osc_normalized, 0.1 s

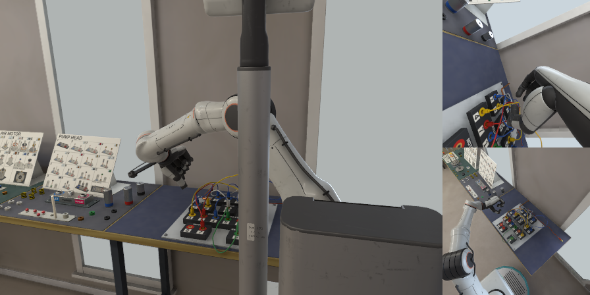R 536 535 1023, 39 -40 -83, 87 45 19, 11, tips 24 44 155, 24 90 157, 9 62 105, -14 57 94, -30 55 85. Base. Camera -566 71 1477, 93 26 -26, 27 -96 -2

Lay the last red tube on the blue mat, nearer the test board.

[0.006, -0.022, 0.127, 0.093, -0.051, 0.037, 0.84, 0.000, 0.000, 0.000, 0.000, 0.000, 0.000, 0.000, 0.000, 0.000, 0.000, 0.000, 0.000, 0.000, 0.000, 0.000, 0.000, 0.000, 0.000]
